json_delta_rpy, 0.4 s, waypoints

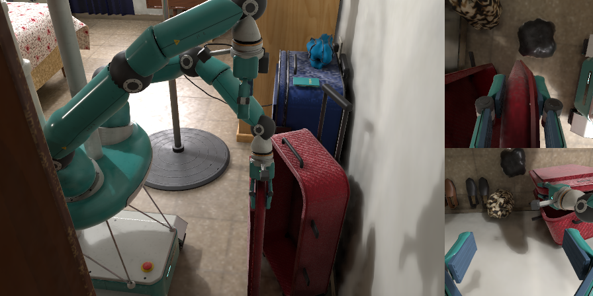R 552 -162 959, 0 0 -100, 0 100 0, 96. L 598 -70 575, 4 -35 -94, -100 -9 -1, 31. Camera 615 -963 1420, -12 80 -58, 99 14 -1

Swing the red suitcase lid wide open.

{"right": {"position": {"x": -0.1, "y": 0.3, "z": 0.2}, "rotation": {"roll": 0.0, "pitch": -0.1, "yaw": 0.0}}, "left": {"position": {"x": -92.3, "y": 9.9, "z": 0.6}, "rotation": {"roll": 0.3, "pitch": 0.3, "yaw": -15.9}, "grip": 0.29}}
